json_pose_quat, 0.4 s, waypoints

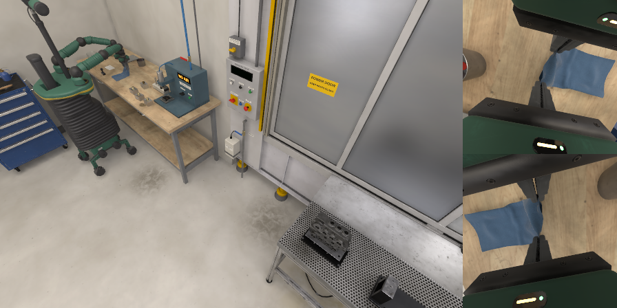R 652 0 180, 7 5 -100, 100 2 7, 4. L 667 98 186, 7 -10 -99, -100 -1 -7, 2. Base. Camera -597 -2627 1442, 53 44 -72, 63 -77 -1
{"right": {"position": [0.652, 0.000, 0.180], "rotation": [0.007, 0.699, 0.714, 0.044], "gripper": 0.004}, "left": {"position": [0.667, 0.098, 0.186], "rotation": [0.012, 0.709, -0.703, 0.061], "gripper": 0.002}, "base": [0.000, 0.000, 0.000]}

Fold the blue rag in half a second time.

{"right": {"position": [0.662, 0.001, 0.164], "rotation": [0.017, 0.698, 0.713, 0.056], "gripper": 0.005}, "left": {"position": [0.678, 0.099, 0.169], "rotation": [0.000, 0.708, -0.702, 0.073], "gripper": 0.000}}
